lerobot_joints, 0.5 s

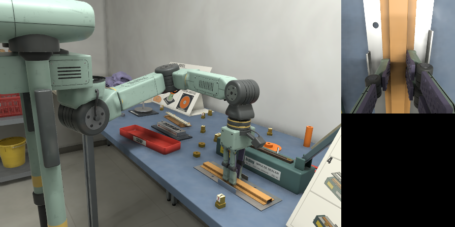R joints -17 102 85 114 77 90 -6, 563 -291 876, 0 0 -100, -100 2 0, 22. Torso joints 618. Base. Camera 17 -745 1246, 55 79 -27, 82 -56 2
{"j1.pos": -17.4, "j2.pos": 102.1, "j3.pos": 84.8, "j4.pos": 113.7, "j5.pos": 76.9, "j6.pos": 89.6, "j7.pos": -5.9, "grip.pos": 18, "t1.pos": 617.7, "forward.pos": 0.0, "left.pos": 0.0, "turn_left.pos": 0.0}

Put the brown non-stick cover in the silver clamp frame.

{"j1.pos": -17.4, "j2.pos": 101.9, "j3.pos": 85.0, "j4.pos": 113.7, "j5.pos": 77.1, "j6.pos": 89.5, "j7.pos": -5.4, "grip.pos": 28, "t1.pos": 617.7, "forward.pos": -0.1, "left.pos": 0.1, "turn_left.pos": 0.0}
